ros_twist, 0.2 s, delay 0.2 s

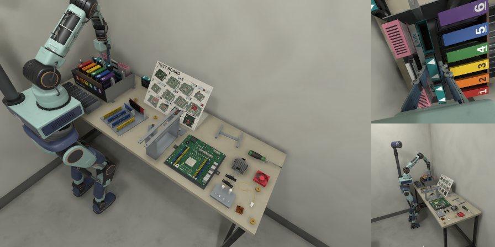R 527 214 154, 0 -1 -100, -100 0 0, 33. Base. Camera -302 -895 1009, 61 31 -73, 55 -83 11

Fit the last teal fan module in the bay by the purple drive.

twist: {linear: {x: 0.000, y: 0.000, z: 0.076}, angular: {x: 0.00, y: 0.00, z: 0.00}}
gripper: {position: 0.033}
cmd_vel: {linear: {x: 0.000, y: 0.000}, angular: {z: 0.00}}
